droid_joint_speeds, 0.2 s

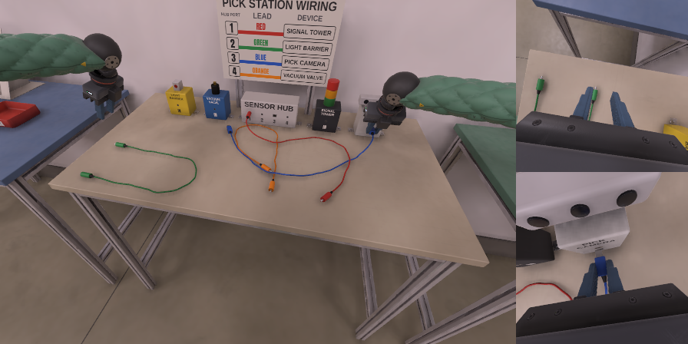R joints 97 67 -105 106 -113 67 -118, 818 -470 917, 42 -12 -90, -28 -96 -1, 17. L joints 108 49 -115 92 -103 88 -68, 882 426 994, 16 40 -90, 94 -35 0, 32. Torso joints 620. Camera 146 -8 1384, 72 -6 -69, -9 -100 0

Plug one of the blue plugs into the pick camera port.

[-0.01, -0.03, 0.01, -0.06, 0.01, -0.02, -0.03, 1.00, 0.00, 0.00, 0.00, 0.00, 0.00, 0.00, 0.00, 0.71, 0.000]
